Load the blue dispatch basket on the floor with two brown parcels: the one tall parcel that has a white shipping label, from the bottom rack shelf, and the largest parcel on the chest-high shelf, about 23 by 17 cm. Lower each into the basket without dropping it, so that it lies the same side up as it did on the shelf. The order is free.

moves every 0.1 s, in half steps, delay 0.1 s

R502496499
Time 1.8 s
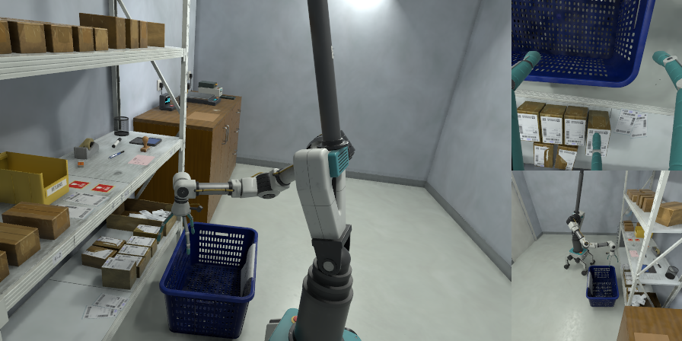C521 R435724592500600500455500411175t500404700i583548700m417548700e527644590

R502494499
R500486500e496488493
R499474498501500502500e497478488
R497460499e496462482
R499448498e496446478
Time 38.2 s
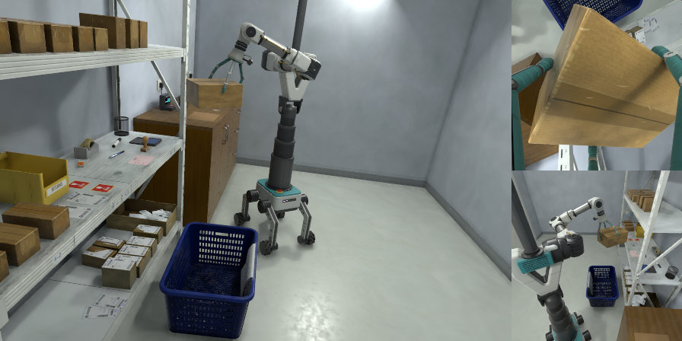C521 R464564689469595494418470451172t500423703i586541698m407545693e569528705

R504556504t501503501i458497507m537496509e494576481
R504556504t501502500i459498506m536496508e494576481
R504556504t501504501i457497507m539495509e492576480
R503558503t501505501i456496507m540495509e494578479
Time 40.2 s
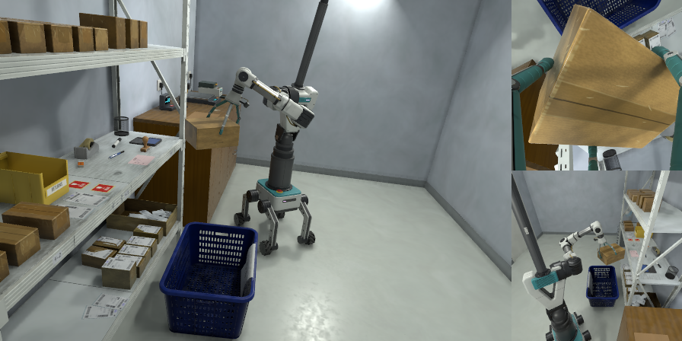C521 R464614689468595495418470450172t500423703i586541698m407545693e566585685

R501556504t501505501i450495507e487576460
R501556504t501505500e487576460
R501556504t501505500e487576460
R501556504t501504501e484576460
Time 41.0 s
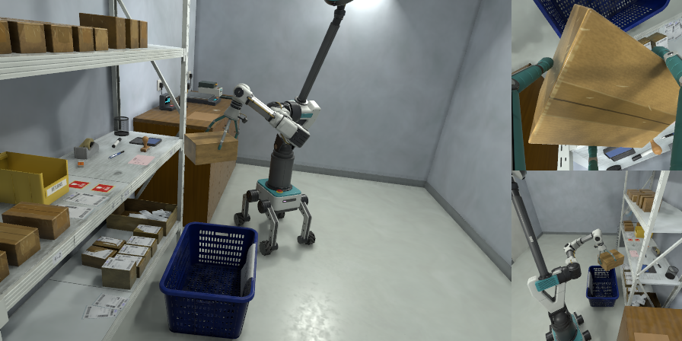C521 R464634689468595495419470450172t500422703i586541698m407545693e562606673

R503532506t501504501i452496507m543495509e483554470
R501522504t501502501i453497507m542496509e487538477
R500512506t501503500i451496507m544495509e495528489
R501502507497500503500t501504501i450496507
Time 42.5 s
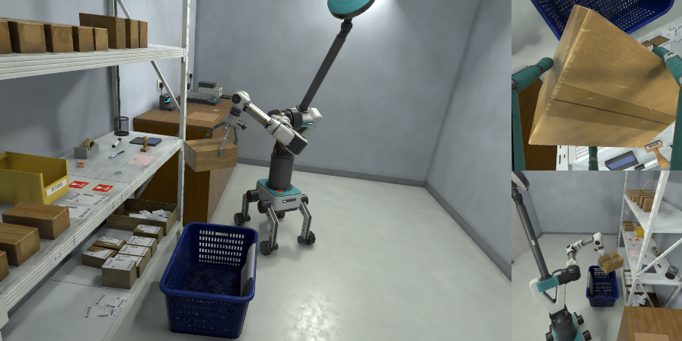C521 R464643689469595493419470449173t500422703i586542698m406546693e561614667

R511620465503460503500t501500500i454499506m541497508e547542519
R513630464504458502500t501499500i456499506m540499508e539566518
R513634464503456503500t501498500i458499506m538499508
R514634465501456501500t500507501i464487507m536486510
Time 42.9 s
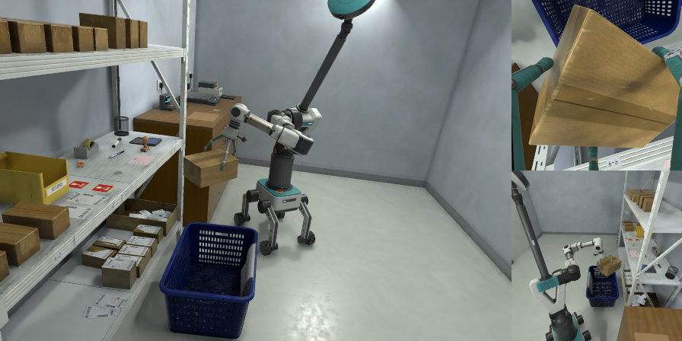C521 R465661683472595490430472434173t500422703i586542698m406547693e568616669

R514636465500456503500t500510501i461485507m538484510
R514636465499456501500t500512501i457485507m542483510e516594526
R514636465499456501500t500510502i458491508m538489509e512598530
R514636468499456501500t500508501i461494507m534492508
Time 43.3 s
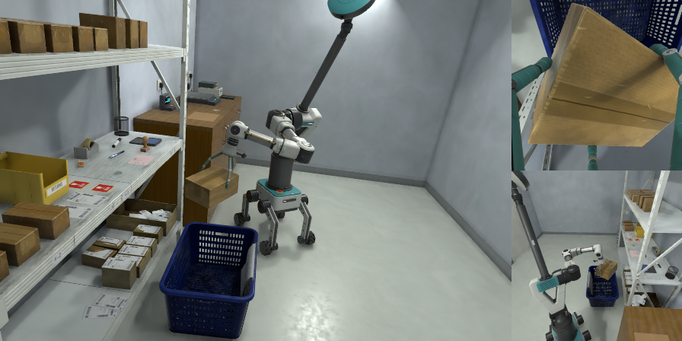C521 R467683677475596485447474419171t500421702i587537698m408544694e572629672

R515636469496456501500t500505501i464496507m531494508
R517636471494456503500t500504501i465497507m530495508
R518636472493456501500t500503501i467498507m529496508e500580535
R519636474491456503500i468499506m528497507e497580541
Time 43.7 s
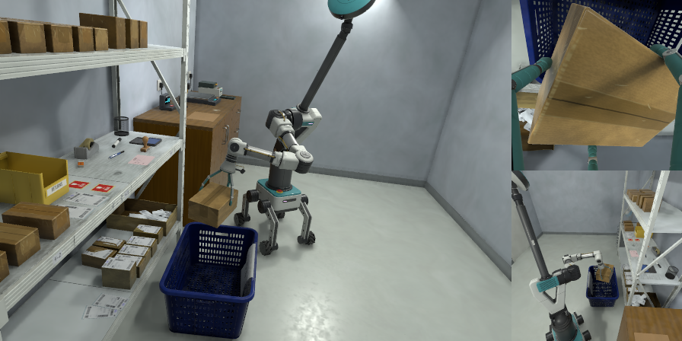C521 R470705671479596480468474409172t500421702i587538698m407544694e574643677

R518638478490458501500t500504501i466498507m529496508e493576539
R519638482487460501500t500506501i464497507m531495508e487580542
R516640488487468501500i463496507m532495508e484578542
R513640493489476500500t500506501m533495508e484574542
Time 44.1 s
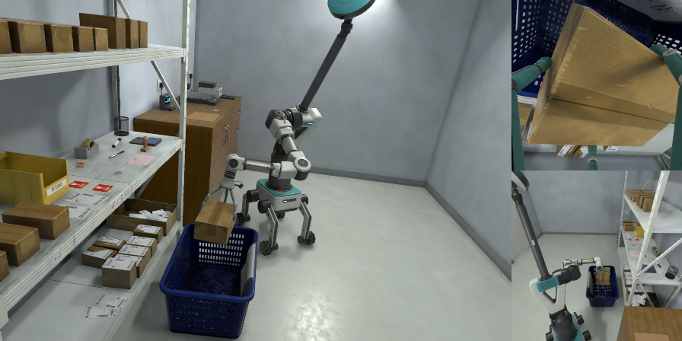C521 R473727666485595473489471405172t500421702i587539698m407544694e573655683

R507640499i463497507e482568542
R504640502t500505501i464497507m532496508e479564542
R503640503t500504501i464498507m531496508e476562542
R503642503e473560542
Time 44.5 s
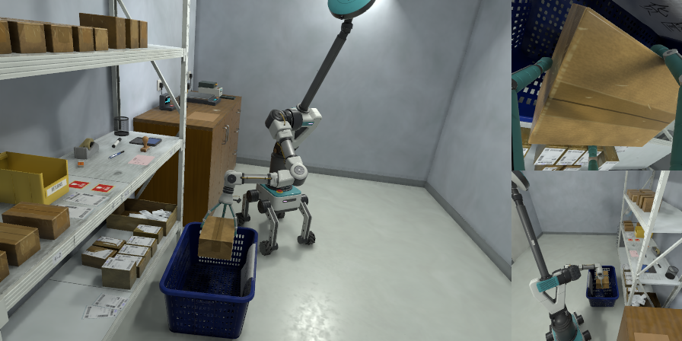C521 R474753665488594468499468405172t500421702i587539698m407545694e571668690

R501642504e469558540
R501640504i463497507m532496508e463556540
R500640503t501505501i462497507m533496508e455556540
R501640504t501505501i461496507m534495508e451556541
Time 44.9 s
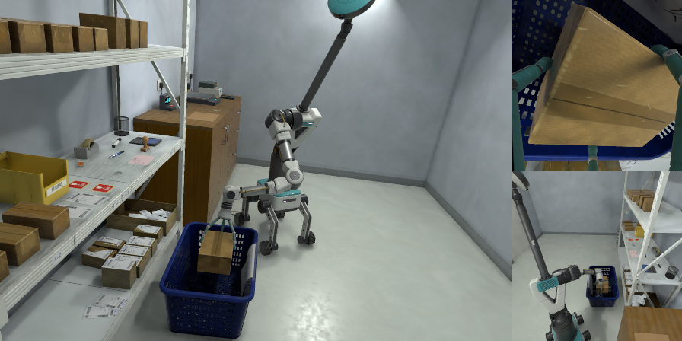C521 R474773665488594468499468405172t500421702i587539698m407545694e568674695

R503640503t501505501e442556540
R503640503t501505501e436554540
R501628501t501505501e432550539
R501616504t501505501i461497507e432544536
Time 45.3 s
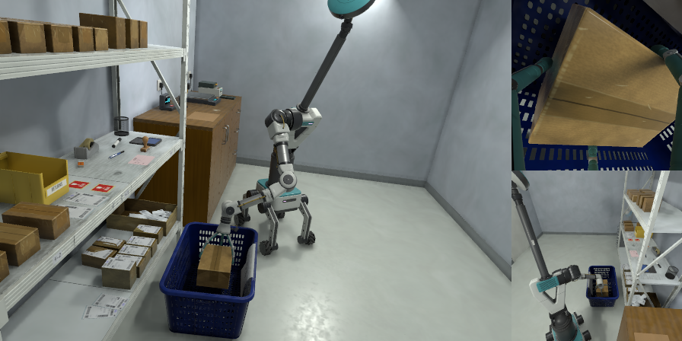C521 R474796665488594468499468405172t500421703i587539698m407545694e560682701

R500588503t501505501m534496508e440536529
R500564503t501505501i460497507e451528521
R501544501t501505501
R501530501t501504501
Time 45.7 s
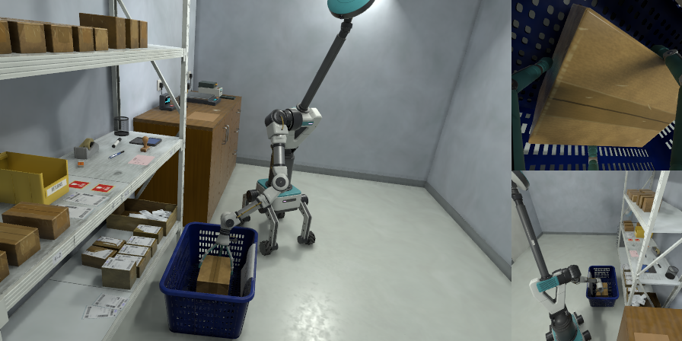C521 R474813665488594468499468405172t500422703i587539698m407545694e551688705

R503518503496500501500t501504501m535496508
Rt501504501
Rt501504500i459496507m536496508
Rt501505500i458495507m537495508
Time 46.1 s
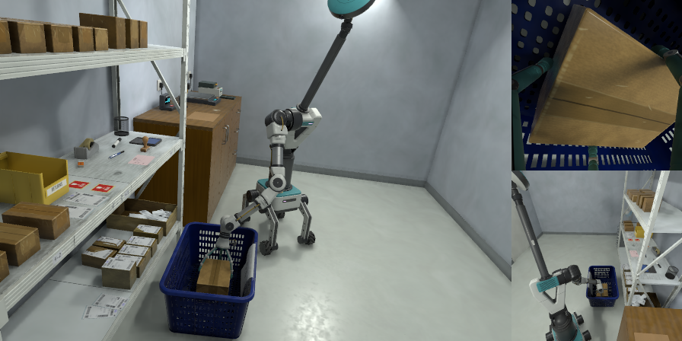C521 R474818665488594468499467406172t500422703i587540698m407545693e548689707

Rt501504501
Rt501502501i460496507m535497508
R501492501t501499501i464498507m532499508
Rt501499500
Rt501499500i464497507
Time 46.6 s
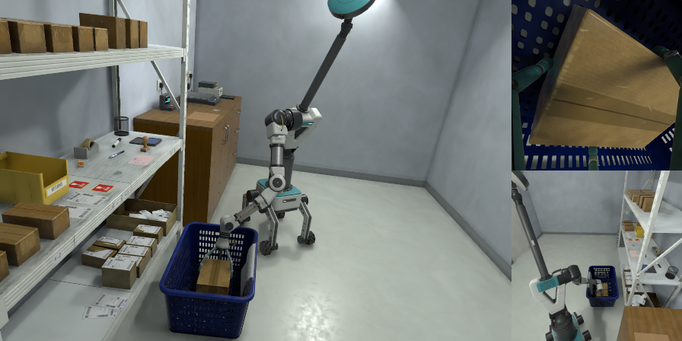C521 R474818665489594467499467406172t500422703i586541698m406546693e548689707

Rt500503500i469491507m531490509
R501492501
hold
Ri468492507
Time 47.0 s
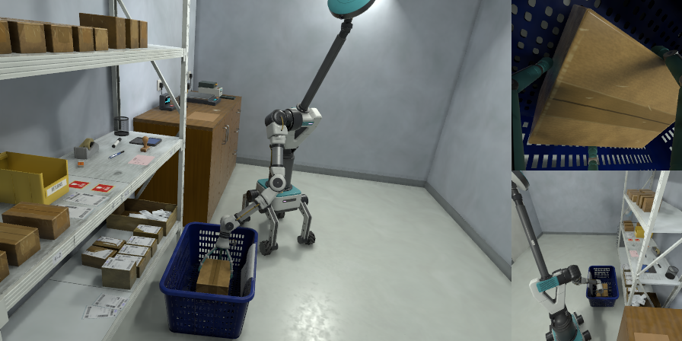C521 R474818665489594467499467406172t500422703i587540698m406544693e548689707

Rm531494508
Ri468493507
R500498500500500500500t500502500i484496504m515497505
Rt500501500i500501500m500499500
Rt500499500i501501500m499501499
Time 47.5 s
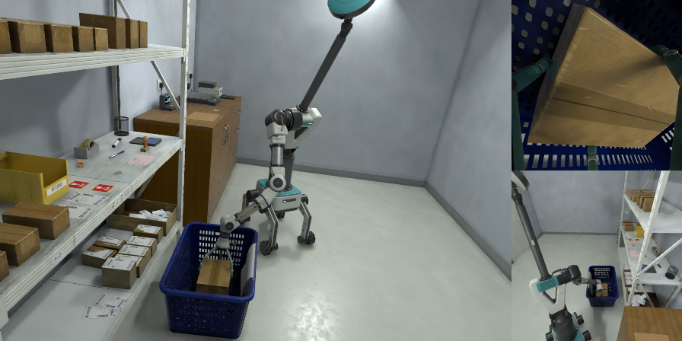C521 R474818665489594468498467406173t500421702i587539698m406543693e549689707

Rt500498501m499502499
Rt500497501i501501501m499502499
Rt500497500i502501500m499502498
Rt500484496i505508496m493510493
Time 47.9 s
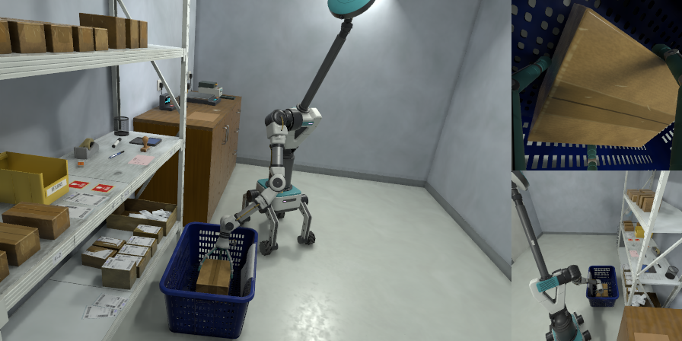C521 R474818665489594468498467406175t500418703i590541698m403545692e548689707

Rt500475489i507512492m489514491
Rt500475488i507512492m490513493
Ri505508494m495508496
Rt500494496
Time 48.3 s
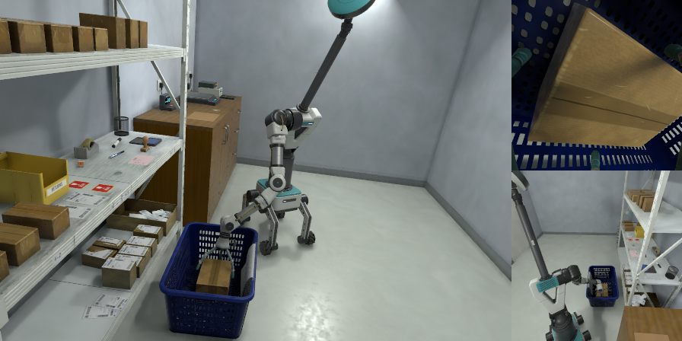C521 R474818665488594467499467406175t500391692i597553691m393559683e548689707

Ri500502499m501501500
R501486501t500499499m502499501
R503468503m503498502
R505446506m504498502
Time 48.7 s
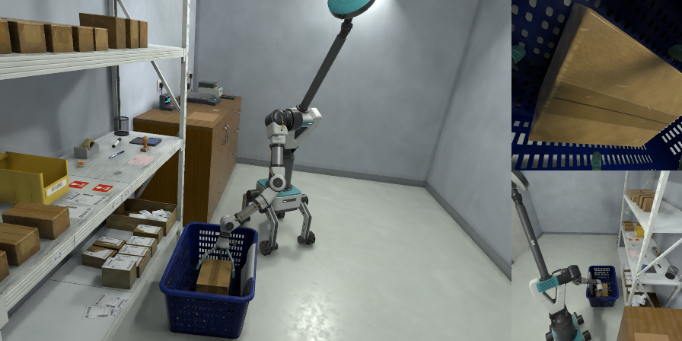C521 R474817665488594468499467406175t500388689i598556689m394561683e548689707

R505426509m505498502e544480483
R504410510m505498503e550474478
R503394509m504498503e550468472
R503382506m504498504e552464471
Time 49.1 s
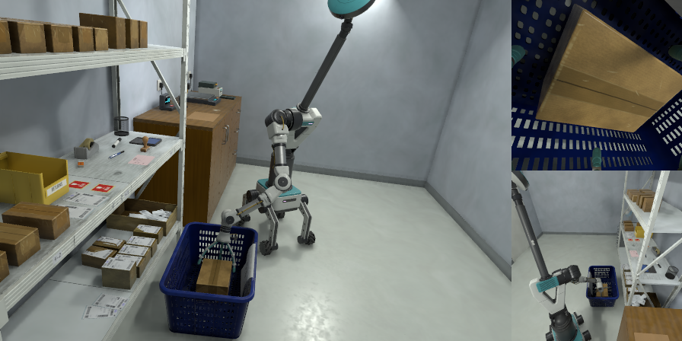C521 R475807666488594467499467406175t500388689i597556689m400558686e555687705

R501368501e551460466
R501360499e545456463
R499356496e540452460
R500356497e534450460
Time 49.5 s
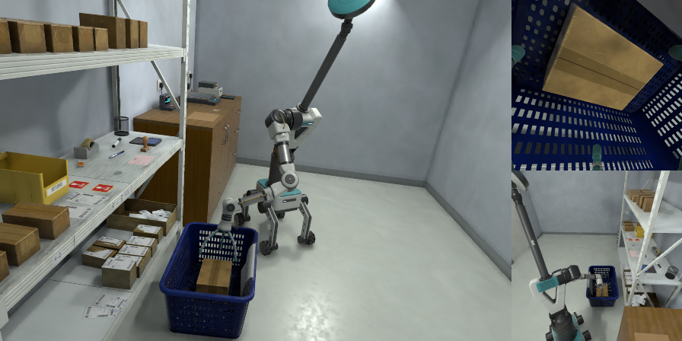C521 R475788666488594467499467406175t500388689i597556689m403557689e564681700

R499356496e528450460
R497356497e524450461
R497356497e518450461
R499360496e514450462
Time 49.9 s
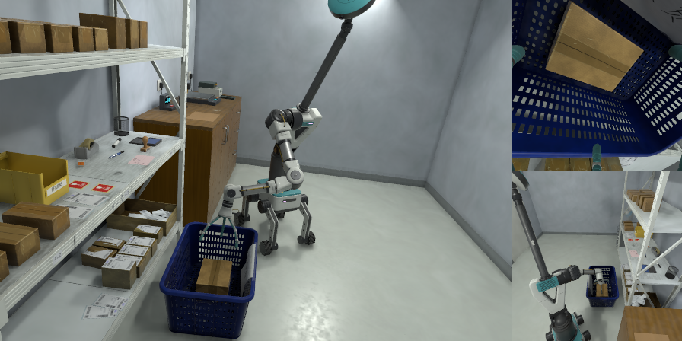C521 R475766666488594467499467406175t500388689i597556689m403557689e569673694

R499368496e511452465
R500382497e507456469
R499400499e502462473
R500426500
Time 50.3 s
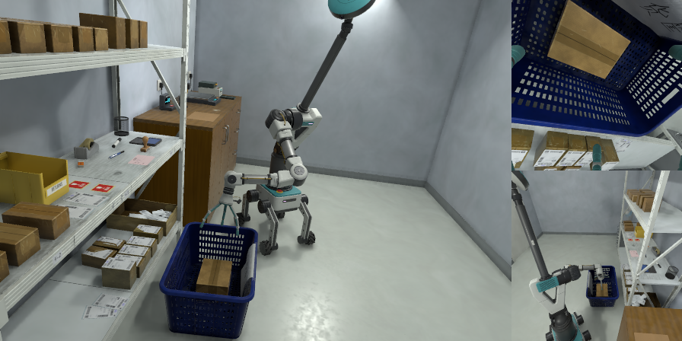C521 R475747665488594467499467406175t500388689i597556689m403557689e572665689

R500454500
hold
hold
hold
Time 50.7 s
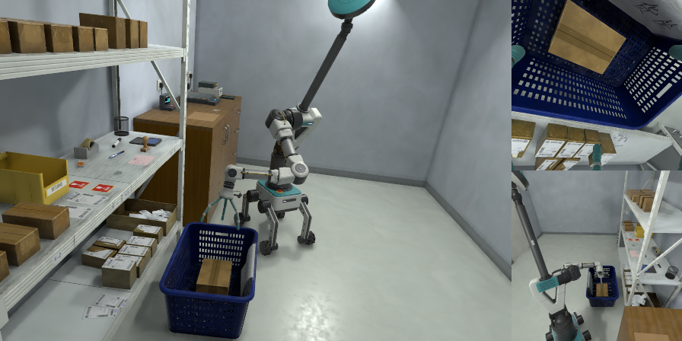C521 R474739665488594467499467406175t500388689i597556689m403557689e572662687

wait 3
R500498500
R499498499
hold
hold
R499498501
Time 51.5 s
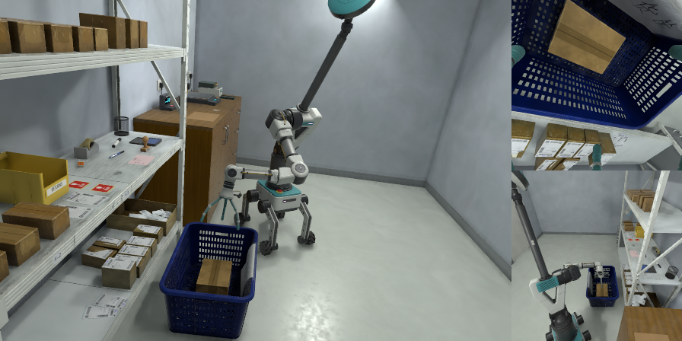C521 R474739664488594467499467406175t500388689i597556689m403557689e572662686

hold
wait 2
B501500499
B507501497
B515503494
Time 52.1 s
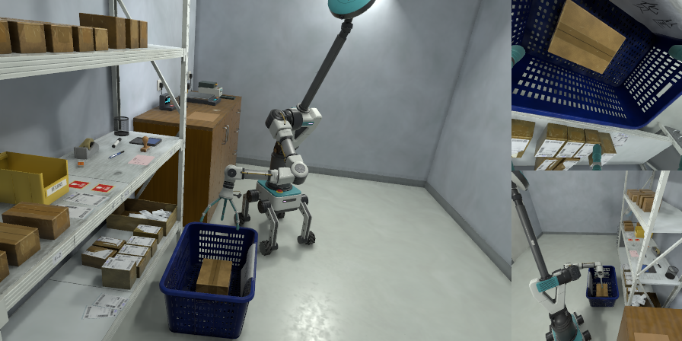C521 R474740664488594467498467406175t500388689i597556689m403557689e572662686

B525505490
B533506486
B541507482
B548508480
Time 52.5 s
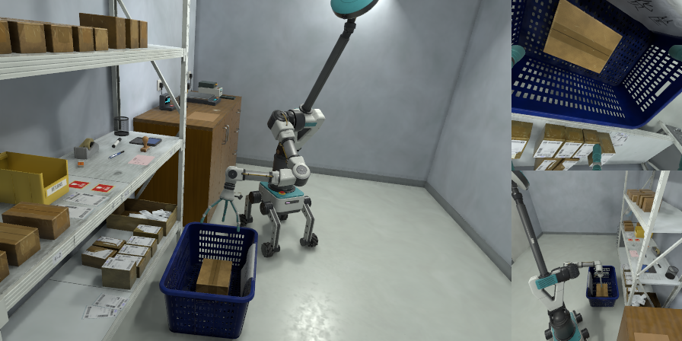C521 R476740660488594468496467406175t500388689i597556689m403557689e574662679

B554509477
B560510474
B565511472
B569512471
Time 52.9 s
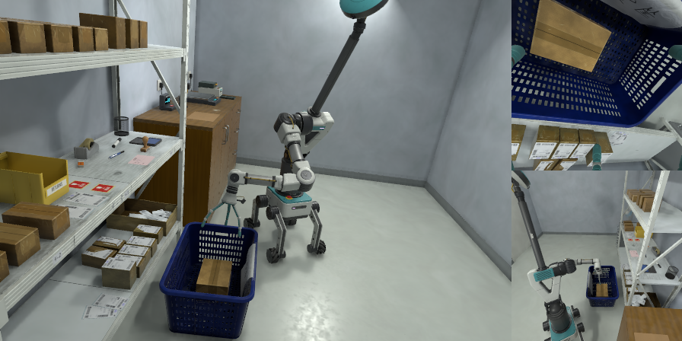C521 R479740648486594469490467406175t500388689i597556689m403557689e578662662

B572512470
B573512469
B574512469
B573512469
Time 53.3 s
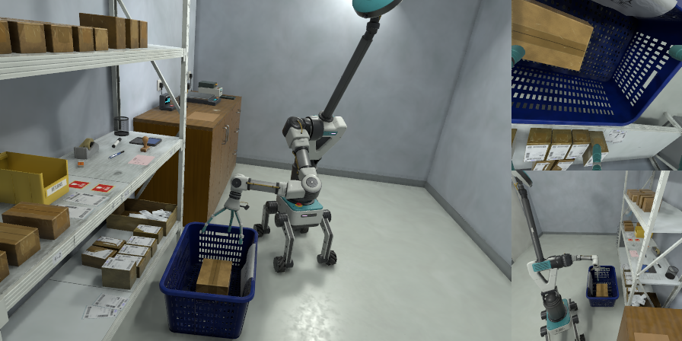C521 R482739633483594470482467407175t500388689i597556689m403557689e583662637

B572511469
B569511470
B565511472
B560511475
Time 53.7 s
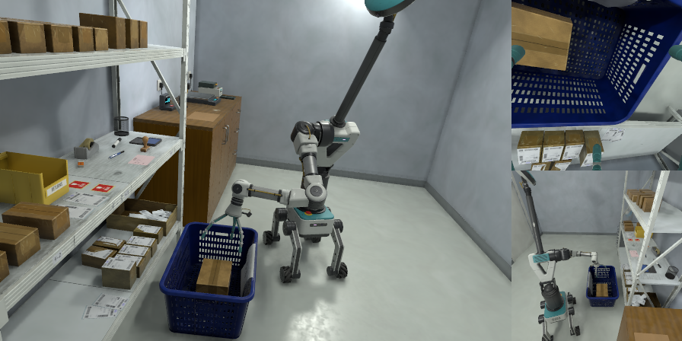C521 R484740617480594472474467409175t500388689i597556689m403557689e584662613

B555509477
B548508480
B541507483
B533506486
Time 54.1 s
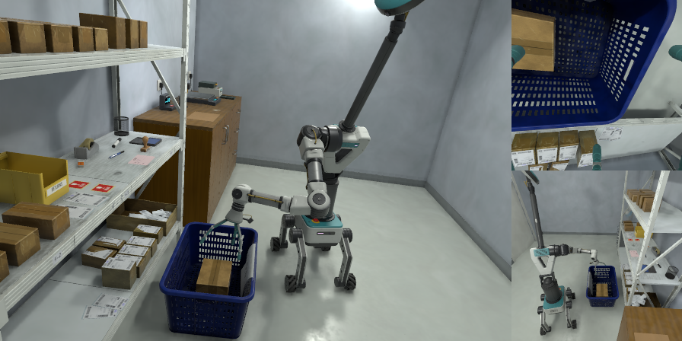C521 R485740604478594473468467411175t500388689i597556689m403557689e584662593

B524505489
B515503493
B507501497
B507498497
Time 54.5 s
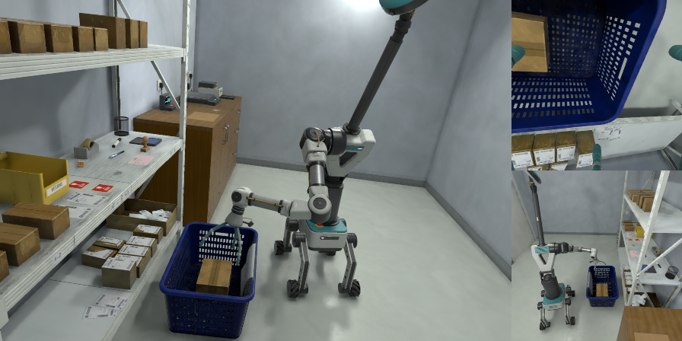C521 R485740598478594474465467412175t500388689i597556689m403557689e584662584

B514493494
B525487490
B536481486
B545476482
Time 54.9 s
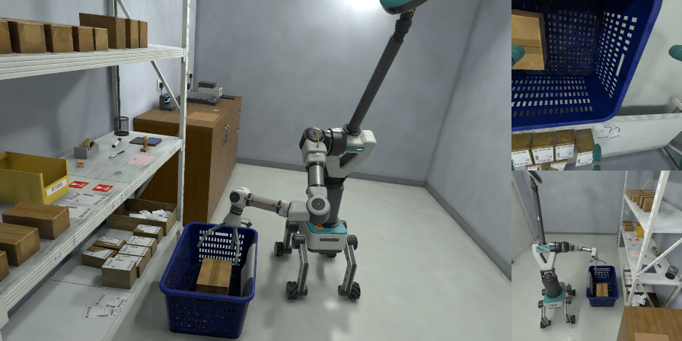C521 R482739595477594474464467413175t500388689i597556689m403557689e580662579

B553472478
B558470476
B561469475
B561469475
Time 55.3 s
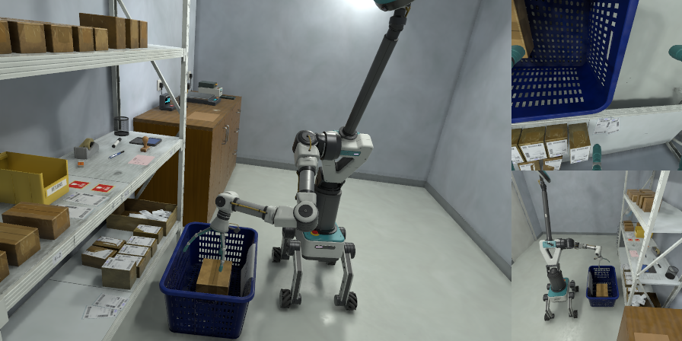C521 R464740580476594476458467416175t500388689i597556689m403557689e559662554

B560469476
B556471477
B550473479
B542478482
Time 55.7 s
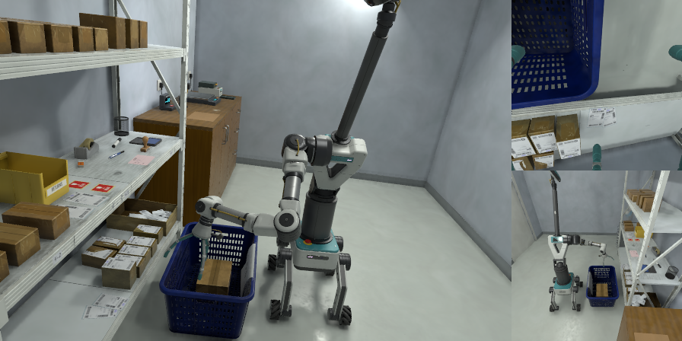C521 R448740567474594477453467418175t500388689i597556689m403557689e544662539

B533483486
B523489491
B512494496
hold
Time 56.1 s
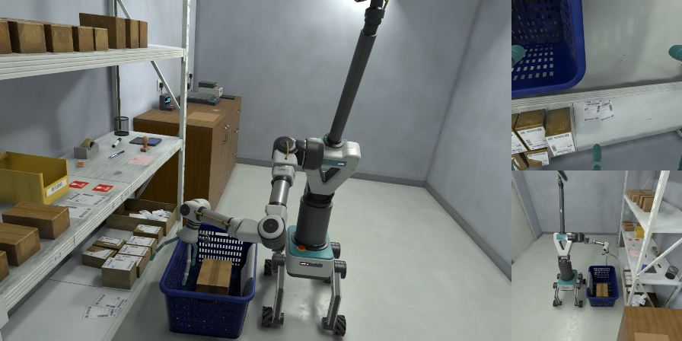C521 R437740559473594478449467420175t500388689i597556689m403557689e532662527

hold
hold
hold
hold
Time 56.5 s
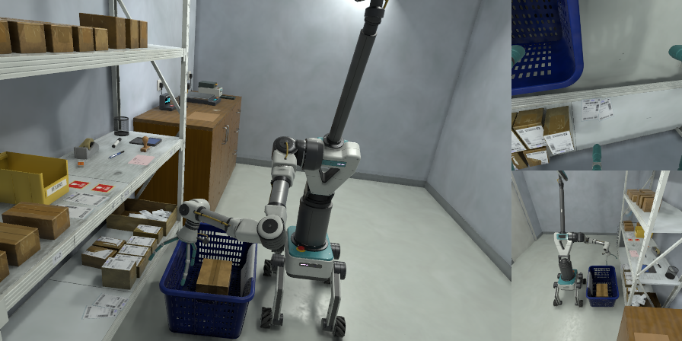C521 R437739558473594478449467420175t500388689i597556689m403557689e532662526

hold
hold
hold
R492496506498508499500t500503502i497498503m504497503
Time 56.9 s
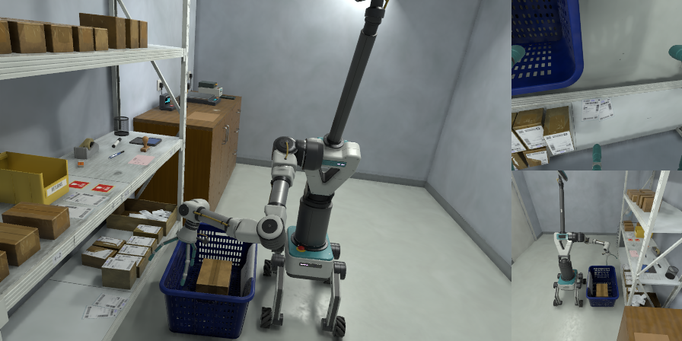C521 R436740559473594478449467420175t500388689i597556689m403557689e531662526

R482496512498516499500t500508507i492495507m509495507
R468494518497528497500t500511508i490494508m510494508
R461494522497536497500t500511507i489494507m510494507
R453494527497542497500t500513504i489494504m511493504
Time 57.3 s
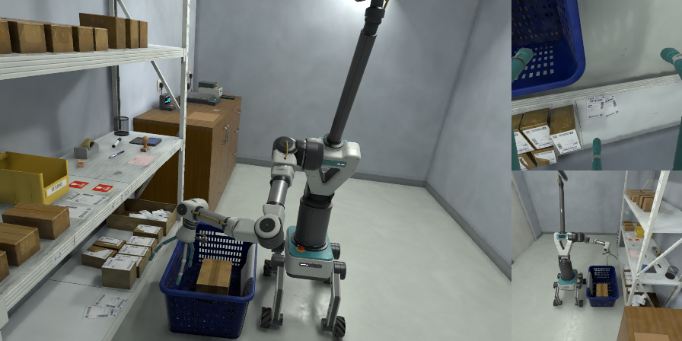C521 R433739560472594480442467426175t500397696i589551696m412551696e529661526

R450494530496546499500t500513502i490494502m511493502
R448496531494548498500t500510501i492495501m509495501e451476499
R447496533494548500500t500510500i491495500m509495500e449476498
R449498536494548500500t500512500i489494500m510494500
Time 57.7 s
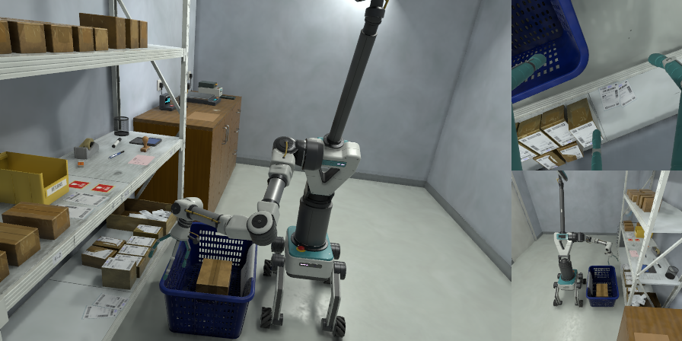C521 R425739565469594485426466442162t500413700i577544699m425543700e522658525

R450500538495548503500t500512500i489494500m510494500
R450502538495548503500t500503501i496497501m503498501
R449504542495548505500t500514501i482490502m517490502
R449506544495546505500t500504500i496498500m503498500
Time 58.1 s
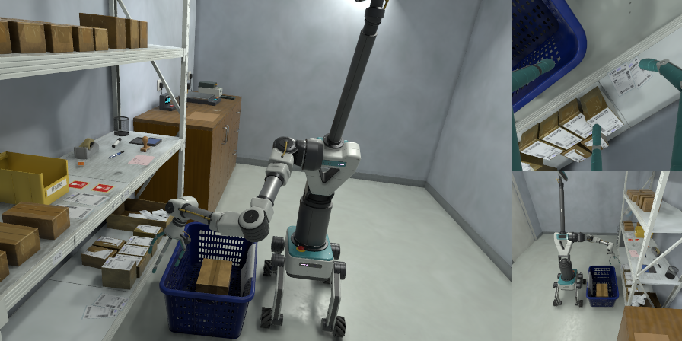C521 R417740571465593490414464464139t500424700i566538700m435538700e515655526

R450510548494546507500t500509500i488493500m511494500
R451512551494546507500t500496499i506503499m494504498e454494517
R448516552494546507500e451496520
R428518551496540507500e440500531
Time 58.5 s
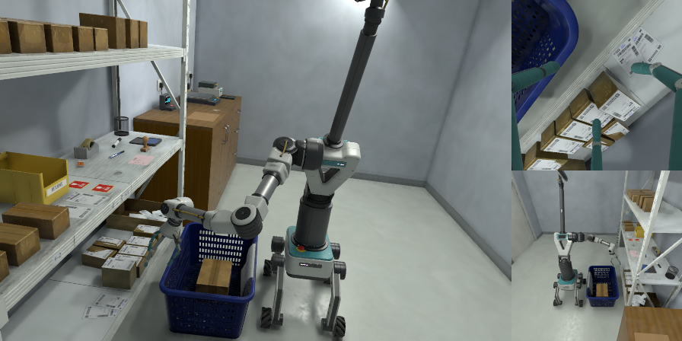C521 R409742578461592496409461487122t500431700i557533700m442533700e508654528

R407522543496532507500m498501500e428508545
R389522534e418514557
R386520523e416516564
R396516515e425514562
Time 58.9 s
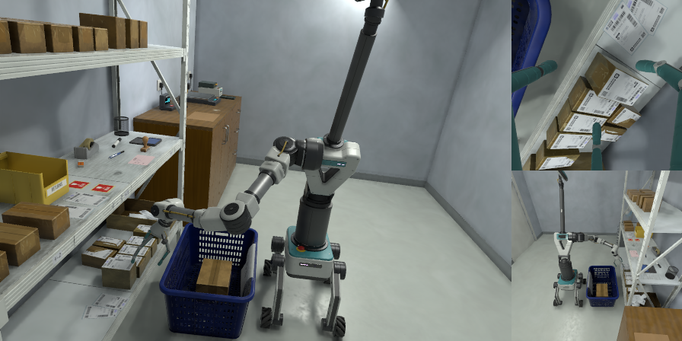C521 R395745585458591501409458503130t500429699i561535700m438536700e498654533

R414510510
R444504508
R470500504
hold
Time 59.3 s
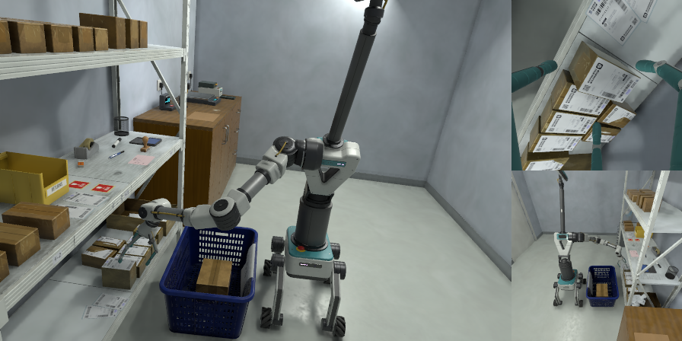C521 R382748586458591502409458503130t500429699i561535700m438536700e487655541

hold
hold
hold
R487514501501500498500t500503500i498499500m502499500
R473534501499500496500t500504500i496498500m504498500
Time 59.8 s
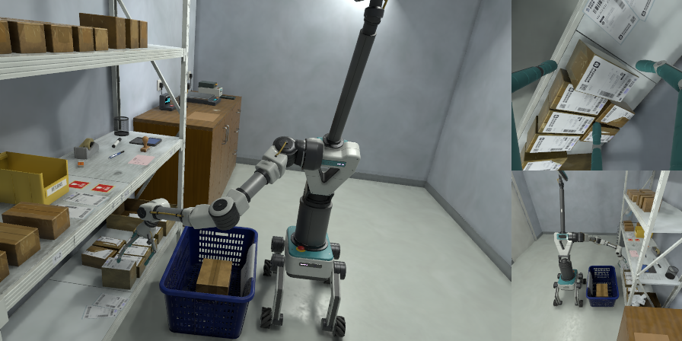C521 R381748587458591502409458503130t500429699i561535700m438536700e487656542

R458554501t500514501i483490501m517490501
R454562502499500496500t500502500i498499500m502499500
R458564501499500496500
R468562502499500496500m493504499
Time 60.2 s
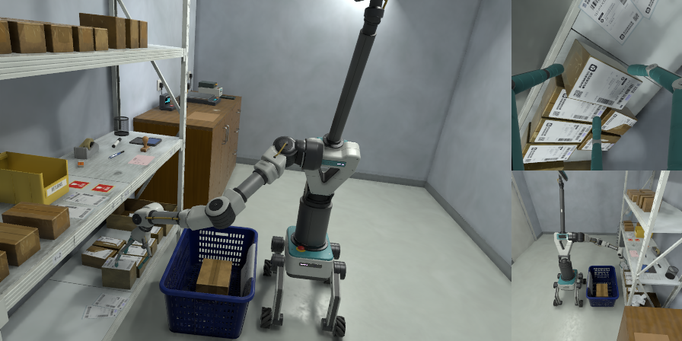C521 R375756587460592502408460503111t500437700i553530700m447531700e482659549

R479556501499500496500
R487548503
R493532502
R498516501
